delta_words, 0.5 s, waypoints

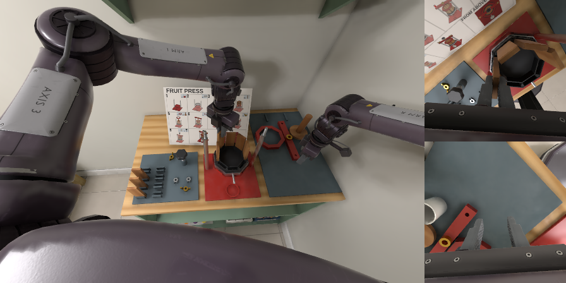R 387 600 341, 0 100 0, -65 0 -76, 40. L 36 497 394, 0 100 0, 75 0 -66, 9. Base. Head 11 54. Camera 729, 0 82 58, 100 0 0

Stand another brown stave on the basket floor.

R right 0 tipaway 0 L right 1 down 7 near 1 close 9 B500500500
